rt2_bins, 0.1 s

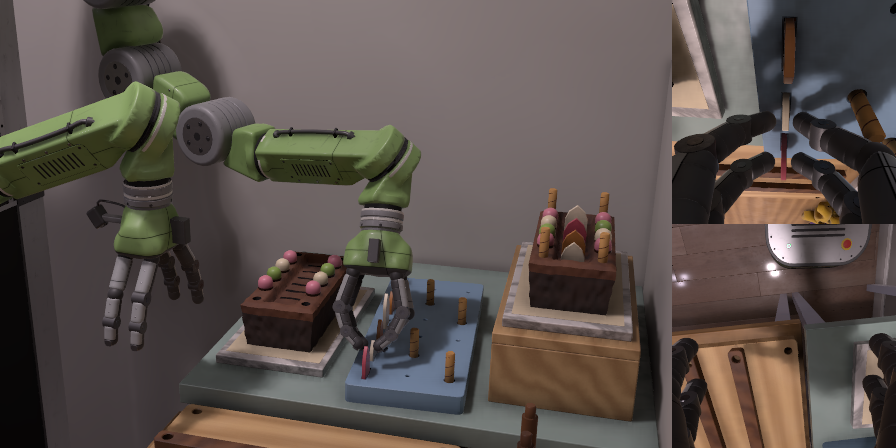R 338 -154 117, 0 0 -100, 0 100 0, 126, tips 18 -74 147, 18 74 147, -18 74 147, -18 -74 147. L 582 -11 56, 6 -43 -90, 99 14 0, 12, tips 18 14 147, 18 -14 147, -18 -15 147, -18 14 147. Base. Camera 919 -1035 587, -34 89 -32, 93 36 0

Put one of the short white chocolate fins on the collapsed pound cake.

0 128 128 128 128 128 128 0 128 128 128 128 128 128 128 128 128 128 128 128 128 128 128 128 128 128 251 128 126 128 128 131 128 128 130 128 128 126 128 128 128 128
